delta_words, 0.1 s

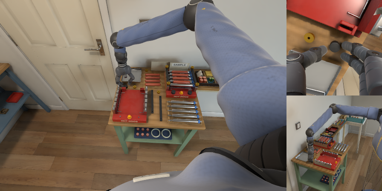R -140 739 716, 1 100 0, -97 0 -25, 33, tips 0 -28 177, 15 27 178, -15 27 178. Base. Head -19 51. Camera 783, 0 78 63, 100 0 0

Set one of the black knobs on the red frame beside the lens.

R down 9 tipaway 0 open 1t500500500i500500500m500500500 B500500500
